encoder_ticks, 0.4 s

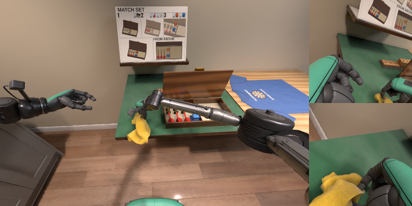R joints 69 20 -83 86 43 -55 39, 531 65 19, 0 0 -100, 82 57 0, 12, tips 15 28 125, 15 65 125, 6 44 74, -10 40 66, -22 39 60. L joints 60 93 -74 111 160 -24 -13, 471 270 180, 6 -87 -49, -100 -7 0, 21, tips 15 -21 124, 15 -72 125, 6 -43 74, -10 -40 66, -21 -39 60. Torso joints 273. Base. Head 0 39. Camera 127 0 511, 72 -1 -69, -1 -100 0
2832,2275,1102,3029,2536,1423,2492,12,15,28,125,15,65,125,6,44,74,-10,40,66,-22,39,60,2732,3107,1201,3316,3863,1774,1897,21,15,-21,124,15,-72,125,6,-43,74,-10,-40,66,-21,-39,60,273,0,0,2048,2044,2487

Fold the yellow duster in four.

2829,2271,1102,3020,2535,1427,2489,12,15,28,125,15,66,125,6,44,74,-10,41,66,-21,39,60,2732,3105,1202,3313,3861,1773,1899,21,15,-21,124,15,-72,125,6,-43,74,-10,-40,66,-22,-39,59,273,0,0,2048,2044,2487
